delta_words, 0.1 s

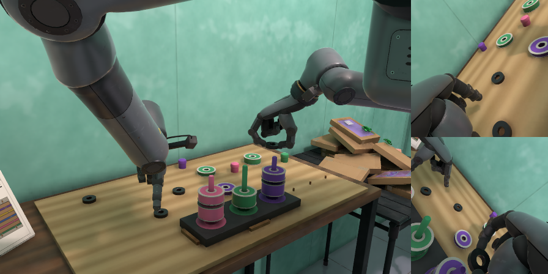R 161 288 817, 0 100 1, -84 0 55, 15, tips 17 24 107, 26 67 109, 6 45 64, -14 43 57. L -113 373 748, -1 100 0, 15 0 -99, 69, tips 17 13 122, 29 -101 125, 6 -44 75, -13 -40 67. Camera 447, 0 31 95, 100 0 0

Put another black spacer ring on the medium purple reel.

R right 1 down 2 near 4 close 15t501506498i499492496m500500500r500500500 L down 1 close 3t500497501i500501500m500500500
